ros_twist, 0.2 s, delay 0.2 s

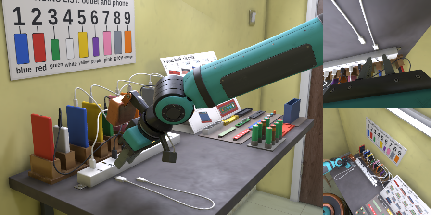R 588 272 59, 63 12 -76, -19 98 0, 30. Base. Camera -55 753 384, 71 -67 -23, -69 -73 -1

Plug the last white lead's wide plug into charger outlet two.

twist: {linear: {x: 0.007, y: 0.000, z: -0.047}, angular: {x: 0.06, y: -0.33, z: 0.02}}
gripper: {position: 0.030}
cmd_vel: {linear: {x: 0.000, y: 0.000}, angular: {z: 0.00}}
